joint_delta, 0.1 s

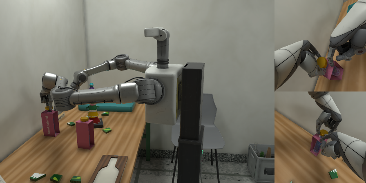R joints 86 49 -89 78 -80 38 -154, 708 -50 950, -15 25 -96, 92 40 -4, 0, tips 27 85 102, 31 118 131, 5 44 70, -11 40 64. L joints 78 31 -65 77 66 -60 28, 797 3 972, 0 0 -100, -82 58 0, 27, tips 14 -20 134, 16 -78 135, 7 -49 68, -11 -47 60. Torso joints 683. Base. Camera -230 1355 1494, 29 -92 -26, -95 -30 -1

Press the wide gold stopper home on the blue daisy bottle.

R500498500498502503499500t500500500i499499500m500500499r500500500 L497499494499498507502485t501479495i502520495m500500501r500500500 B500500500
